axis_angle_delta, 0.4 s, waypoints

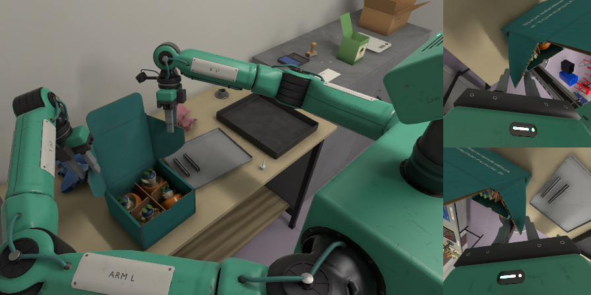R 691 28 270, -26 18 -95, 59 -75 -31, 32. L 680 303 268, -25 -23 -94, -54 -78 33, 32. Base. Camera 31 467 906, 52 -52 -68, -68 -74 4

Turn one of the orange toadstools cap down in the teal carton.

right position: 0.9 -1.1 4.2; rotation: -0.12 -0.98 -0.16 0.4
left position: 0.7 0.3 4.5; rotation: 0.38 -0.33 0.86 1.2
base: 0.0 0.0 0.0
